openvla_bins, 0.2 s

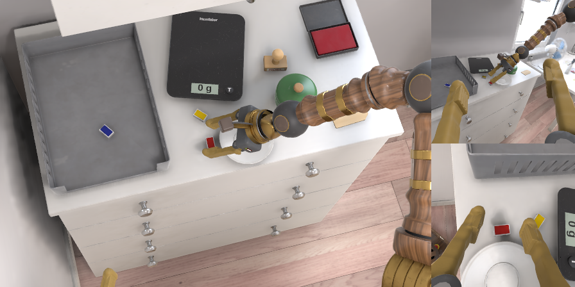R -5 -12 1518, -72 17 68, 10 -93 34, 49. L -122 229 1143, 40 -83 40, 87 19 -46, 100. Camera 1479, 6 -34 -94

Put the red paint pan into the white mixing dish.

128 128 137 129 124 109 126 128 128 128 128 128 128 255
